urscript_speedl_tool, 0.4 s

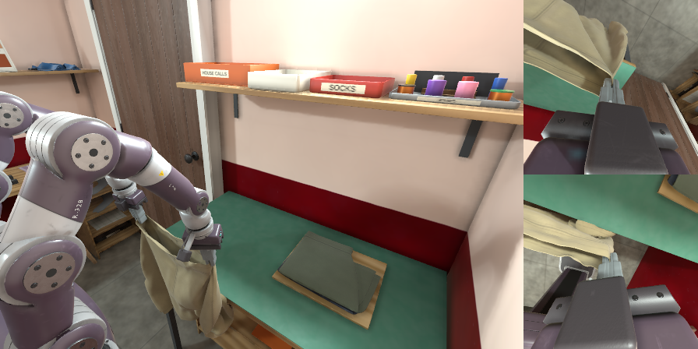R -142 530 534, 10 98 15, 99 -9 -7, 2. L -431 531 731, 11 98 15, -92 4 39, 2. Base. Camera 717, 0 43 90, 100 -1 0

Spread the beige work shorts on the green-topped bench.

speedl(in_tool([-0.021, -0.011, 0.146, 0.14, -0.23, -0.30]), a=5) # right
rq_move(255) # right
speedl(in_tool([0.025, 0.004, 0.148, -0.06, 0.26, 0.04]), a=5) # left
rq_move(247) # left
set_base([0.000, 0.000, 0.000])
